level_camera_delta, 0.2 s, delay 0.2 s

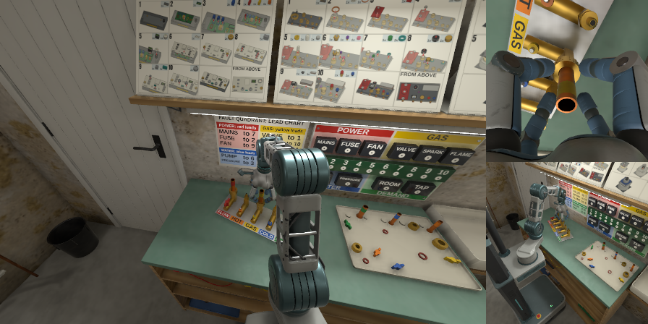R 86 612 537, 0 100 0, 76 0 64, 48, tips 0 -34 157, 34 0 157, 0 33 157, -33 0 157. Base. Camera 735, 0 61 79, 100 0 0

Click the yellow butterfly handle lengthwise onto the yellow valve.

R535437487499501500488t500507500i493500500m500496500r504500500 B500500500
